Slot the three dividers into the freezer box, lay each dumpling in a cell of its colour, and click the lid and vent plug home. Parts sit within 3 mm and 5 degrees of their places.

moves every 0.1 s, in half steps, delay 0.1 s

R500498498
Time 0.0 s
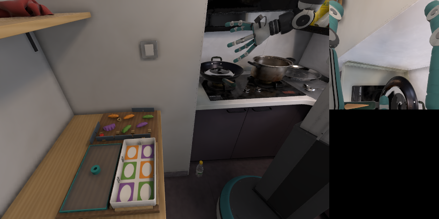C536 R587542446419542541548508587158t500410647i585472647m553573647r447573647l415472647e645418390

Ri502499499l498499499
Ri510497495l490497495
Ri519494490l481494490
Ri518494489l482494489
Ri517495487l483495487
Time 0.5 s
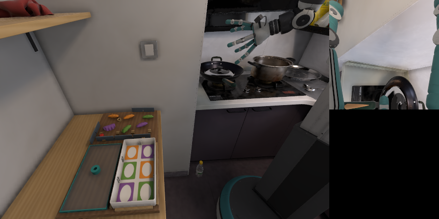C536 R587541446419542541548508587158t500410647i603466638m553573647r447573647l397466638e645418390

hold
Ri509497492l491497492
hold
Ri504498496l496498496
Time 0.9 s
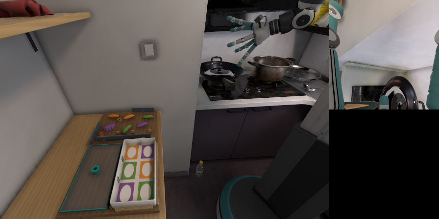C536 R587541446419542541548508587158t500410647i611464631m553573647r447573647l389464631e645418390

R493502485500494498500t500504500m498497500r502497500
R482506467499484494500t500507500m496494500r504494500
R474510449500474490500t500510500m494492500r506492500
R468510440500470490500t500510500m494492500r506492500
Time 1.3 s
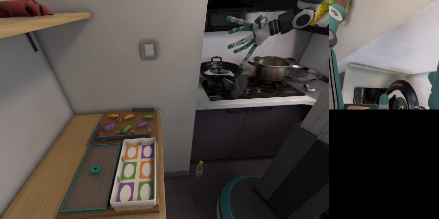C536 R584543440417545532539507592148t500418647i612463629m548566647r452566647l388463629e644418389

R469512435498468490500t500508500m494492500r506492500
R473512434497466488500t500506500m494492500r506492500
R478514433499464488500t500505500m494491500r506491500
R480514433499464488500t500506500m494491500r506491500
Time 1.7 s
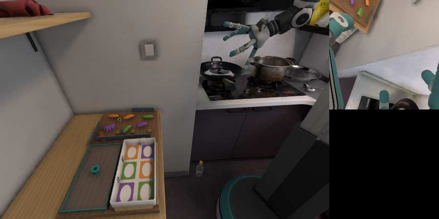C536 R578546426416552511516505599125t500427647i612463629m541556647r459556647l388463629e642417387

R484514432499464488500t500507500m494491500r506491500
R491514432501464485500t500508500m493491500r507491500
R497514433501464485500t500508500m493491500r507491500
R499516434501464485500t500508500m493491500r507491500
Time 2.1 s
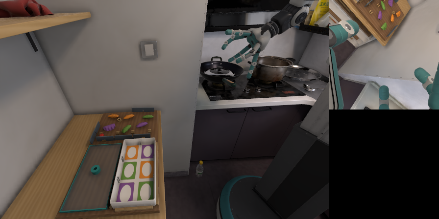C536 R576549411421561490491504599101t500437647i612463629m533545647r467545647l388463629e640416384

R504518437503464485500t500508500m493491500r507491500
R511518440504464483500t500508500m493491500r507491500
R515516441506462480500t500509500m493491500r507491500
R518516445506462480500t500509500m493490500r507490500
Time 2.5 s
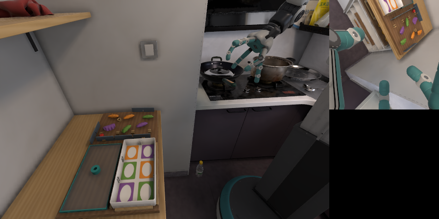C536 R578554398435571473465504594076t500447647i612463629m525534647r475534647l388463629e637415381

R521518450506462482500t500510500m493490500r507490500
R527518455508460482500t500511499m493490499r507490499
R530518462512460479500t500511499m493491499r507491499
R532516468514460478500t500511500m493491500r507491500
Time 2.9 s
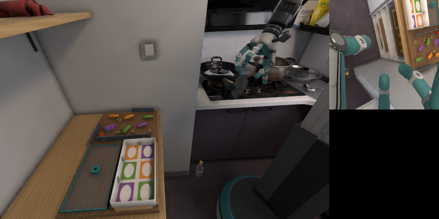C536 R584558388455581462440505580047t500461646i612463629m516523647r484523647l387463629e635414377

R532516476516460480500t500511500m493491500r507491500
R533514482516460482500t500511500m497496500r503496500
R533512490518458481500t500511500m497495500r503495500
R532512497522458481500t500511500m498497500r502497500
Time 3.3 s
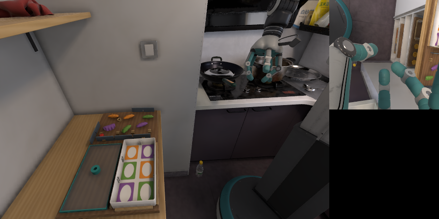C536 R592561384478590462420505559026t500475647i612463629m511516647r489516647l387463629e633413373

R526508506525458482500t500502499m499498499r501498499
R522506514525458484500t500511494i497501503m493490494r507490494l503501503
R515502521527456485500t500502500i501500500m500499500r500499500l499500500
R506498527530456489500t500501502
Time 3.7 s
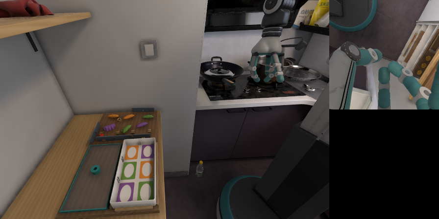C536 R598563387499597477406507533010t500485644i612463630m507509645r493509645l388463630e632412369

R483492524532452497500t500499503m502504502r498504502l499500499
R456488514530444505500t500507496i499500500m496495496r504495496l501500501
R432482497526436515500t500501500i501500499m500501500r500501500l499500499
R413476479521432522500t500499501i502499498
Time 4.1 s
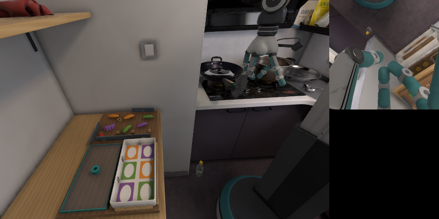C536 R589561391500600499400500493009t500487644i610464632m507510644r493509645l389464631e631411362

R406472466520428524500i503499498
R406468458519428522500i503499497l498499498
R410466449519428522500i501500499
R415464444519428522500
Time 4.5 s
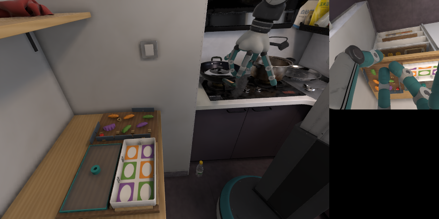C536 R568554382482598509419490443015t500484646i613463629m509512646r491512646l388463630e633409355

R421462440519428522500l499500499
R426462435521430522500
R431460430521432522500
R435458425521434522500
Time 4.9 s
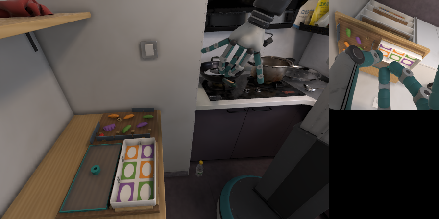C536 R553547371464593510454492411015t500484646i613463629m509513646r491513646l388464630e635408351

R439456422523436521500
R444454418525438521500
R452454415523440521500
R458456415522444524500
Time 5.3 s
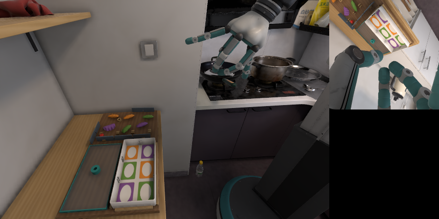C536 R540538354447585505501506400015t500484646i613463629m509513646r491513646l389464631e639407347

R469462427519454520500
R481472443516466515500
R490484463509480510500
R496494484503492503500
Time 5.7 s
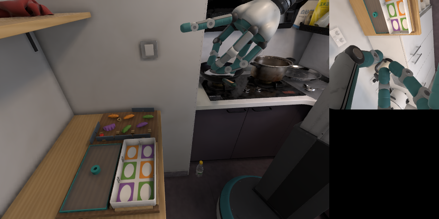C536 R533530339436577497530521407015t500484646i613463629m509513646r491513646l389464631e642407344

hold
hold
hold
hold
hold
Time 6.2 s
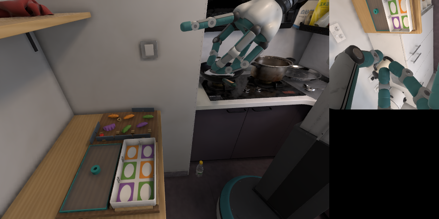C536 R533530338436577496531521407015t500484646i613463629m509513646r491513646l389464631e642407344

hold
R503498503
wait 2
R500500502
R500502502
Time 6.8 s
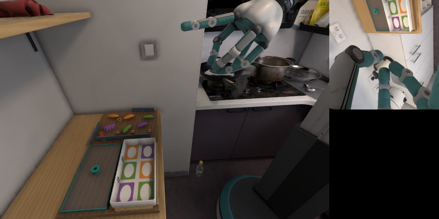C536 R533530339436577496531521407015t500484646i613463629m509513646r491513646l389464631e642407344

R500508502e500510500
R500518502e502520500
R500526502e502530500
R500534502e502536500
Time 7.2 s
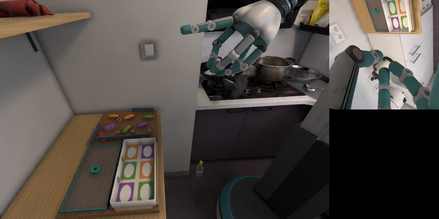C536 R533532339436577496531521407015t500484646i613463629m509513646r491513646l389464631e642409344

R502542502e500542500
R502550502e494544499
R500550500e490544500
R500546500e496542499
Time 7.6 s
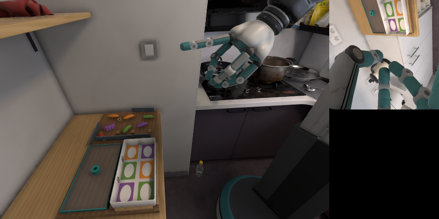C536 R533543339436577496531521407015t500484646i613463629m509513646r491513646l389464631e641419344

R502540502e500542500
R502540502e500540500
R502538502e500540500
R500540502e500540500
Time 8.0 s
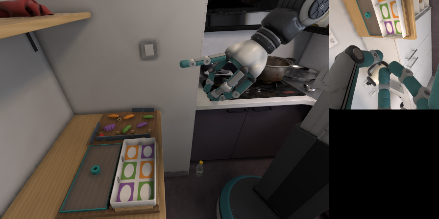C536 R533552339436577496531521407015t500484646i613463629m509513646r491513646l389464631e640428344

R500538502e502542500
R500542502e500542500
R502540502e502542500
R502542502e500542500
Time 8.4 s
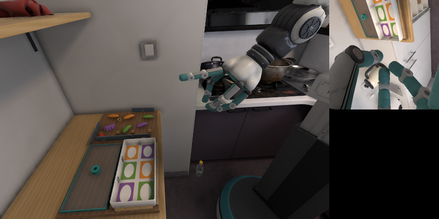C536 R533561339436577496531521407015t500484646i613463629m509513646r491513646l389464631e640437344

R500538502e502542500
R500540502e500542500
R500538502e502542500
R502540502e500542500
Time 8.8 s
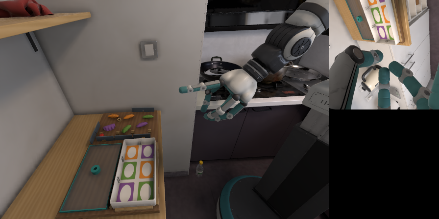C536 R533570339436577496531521407015t500484646i613463629m509513646r491513646l389464631e640446344

R500542502e500542500
R500542502e500544500
R500542500e500544500
R502542500e500542500
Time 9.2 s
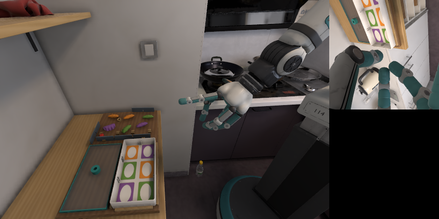C536 R533578339436577496531521407015t500484646i613463629m509513646r491513646l389464631e640453344

R502540502e500542500
R500540502e502542500
R500540502e500544500
R500540502e502542500
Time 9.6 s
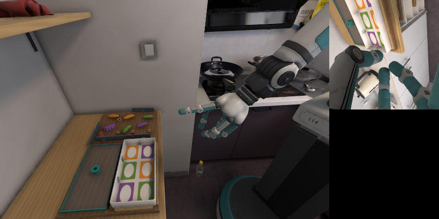C536 R533588339436577496531521407015t500484646i613463629m509513646r491513646l389464631e640465344

R502532502e508540500
R502524502e512534499
R502514502e506522501
hold
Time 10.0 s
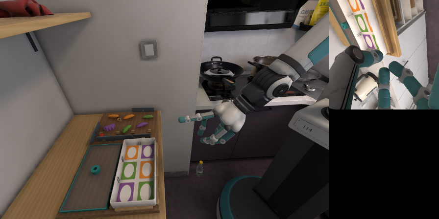C536 R534595339436577496531521407015t500484646i613463629m509513646r491513646l389464631e642472344

hold
hold
hold
hold
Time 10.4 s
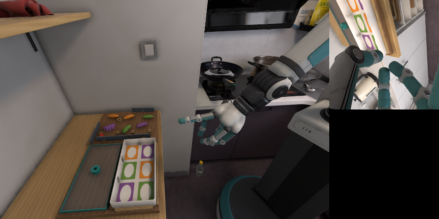C536 R533595339436577496531521407015t500484646i613463629m509513646r491513646l389464631e642471344

hold
B504499497
B511497493
B520495489
R494502499 B528493485
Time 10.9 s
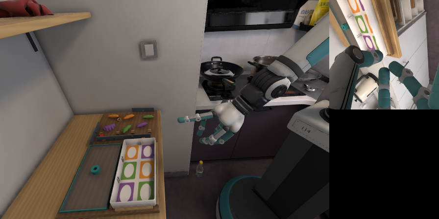C536 R531594340436577497530521407015t500484646i613463629m509513646r491513646l389464631e638471344

B534492481
B540490477
B545489474
B549487471
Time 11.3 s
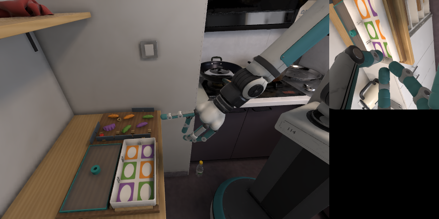C536 R515595345436577501524521405015t500484646i613463629m509513646r491513646l389464631e620471343

B552486469
B554485468
B555485468
B555486468
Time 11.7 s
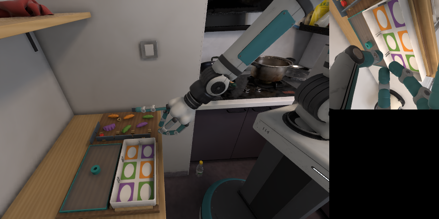C536 R492595356436577507515521403015t500484646i613463629m509513646r491513646l389464631e597471344

B554486468
B552486469
B549487471
B545489474
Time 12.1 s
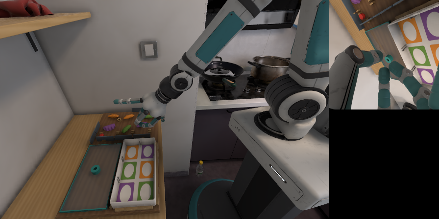C536 R469595368437577513506521402015t500484646i613463629m509513646r491513646l389464631e573471347

B540490477
B534492481
B527493484
B519495488
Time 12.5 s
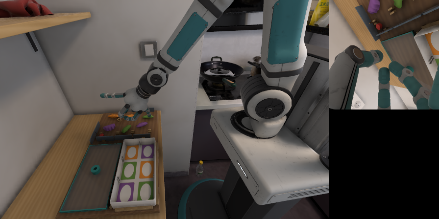C536 R454595378438577517500521402015t500484646i613463629m509513646r491513646l389464631e558471349

B512497493
hold
hold
hold
